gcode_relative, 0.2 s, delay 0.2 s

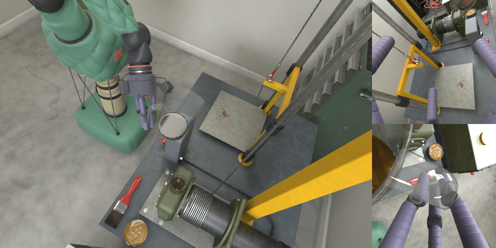R 566 -389 402, 45 -55 -71, 21 -70 68, 16. L 596 202 580, 31 -92 -26, -95 -29 -9, 102. Camera 765 -656 964, -15 50 -85, 88 46 11

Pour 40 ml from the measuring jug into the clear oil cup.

T1 G91 G1 X6.1 Y-46.0 Z4.7 A-4.7 B3.8 C0.7 S0.5
T2 G91 G1 X0.0 Y-0.4 Z0.1
